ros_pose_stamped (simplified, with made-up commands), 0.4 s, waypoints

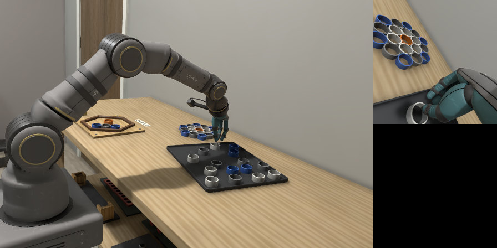R 643 46 40, 0 0 -100, 94 34 0, 11, tips 12 28 104, 18 51 106, 3 51 105. Base. Camera -71 -665 374, 60 75 -28, 79 -60 10
pose: {position: {x: 0.6425, y: 0.0460, z: 0.0396}, orientation: {x: 0.573, y: 0.819, z: 0.001, w: 0.001}}
gripper: {position: 0.0108}
thumb: {thumb_x: 0.0124, thumb_y: 0.0278, thumb_z: 0.1044}
index: {index_x: 0.0176, index_y: 0.0512, index_z: 0.1056}
middle: {middle_x: 0.0031, middle_y: 0.0511, middle_z: 0.1054}
base: {forward: 0.0000, left: 0.0000, turn_left: 0.000}

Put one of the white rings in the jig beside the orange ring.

pose: {position: {x: 0.6424, y: 0.0469, z: 0.0246}, orientation: {x: 0.573, y: 0.819, z: 0.001, w: 0.001}}
gripper: {position: 0.0111}
thumb: {thumb_x: 0.0124, thumb_y: 0.0276, thumb_z: 0.1045}
index: {index_x: 0.0186, index_y: 0.0515, index_z: 0.1057}
middle: {middle_x: 0.0030, middle_y: 0.0511, middle_z: 0.1054}
base: {forward: 0.0000, left: 0.0001, turn_left: 0.000}
